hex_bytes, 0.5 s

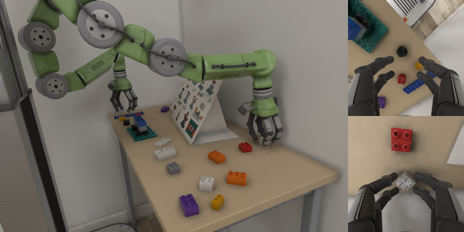R 286 337 729, 10 99 4, -34 0 94, 33, tips 18 -24 146, 18 25 146, -18 23 146, -18 -24 146. L -259 287 1067, 0 100 0, -91 0 40, 50, tips 19 33 146, 18 -33 146, -18 -33 146, -18 33 146. Base. Camera 363, -2 31 95, 100 8 0

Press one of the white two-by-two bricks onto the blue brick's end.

8067FD841800800800D9B80085B7FF8007AE7FF8007B580280084680680080080080080080099C800800800800800800800800800800800800800800800
